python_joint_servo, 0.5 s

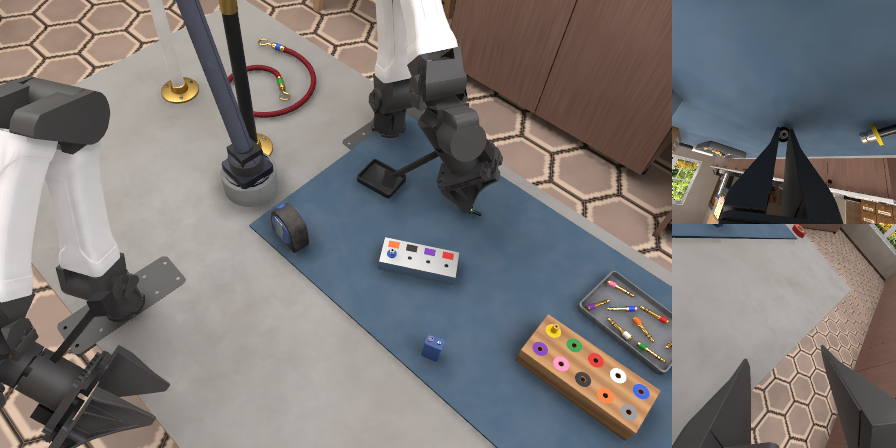R joints -59 -19 150 39 29 53, 282 -345 105, 79 39 -48, 61 -46 65, 75. L joints 24 -20 148 25 118 50, 303 246 17, 56 26 -79, -52 85 -8, 10. Camera 616 -337 811, -44 39 -81, 66 75 0
right.servo_j([-1.027, -0.326, 2.619, 0.684, 0.503, 0.932])
right.gripper.move(0.075)
left.servo_j([0.419, -0.348, 2.584, 0.436, 2.057, 0.874])
left.gripper.move(0.010)

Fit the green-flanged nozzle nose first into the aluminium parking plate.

left.servo_j([0.402, -0.348, 2.539, 0.500, 2.024, 0.891])
left.gripper.move(0.003)
